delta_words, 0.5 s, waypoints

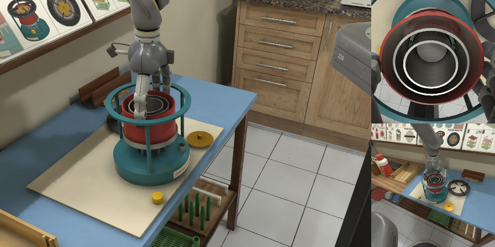R -98 505 858, -3 100 0, 18 1 98, 139, tips 0 -84 177, 30 72 179, 0 78 178, -30 71 177. Base. Camera 716, 0 56 83, 100 0 0

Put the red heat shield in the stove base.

R up 22 tipaway 0 open 2t500498500i500502500m500502500r500502500 B500500500
